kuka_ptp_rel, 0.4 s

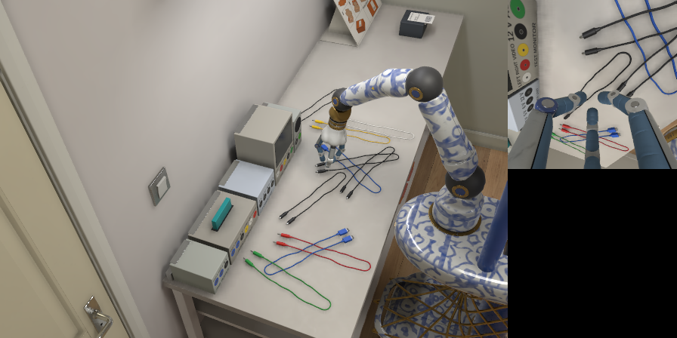R joints 4 23 -13 108 -156 -47 -21, 508 -65 937, 12 18 -98, -98 19 -9, 20, tips 0 -19 147, 16 9 147, -16 9 147. Torso joints 513. Base. Camera 68 1230 2287, 35 -61 -71, -90 -43 -8

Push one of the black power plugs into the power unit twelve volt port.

PTP_REL {A1 -3.55, A2 2.25, A3 -7.12, A4 0.80, A5 4.50, A6 3.13, A7 -22.85}
GRIP(20.9)
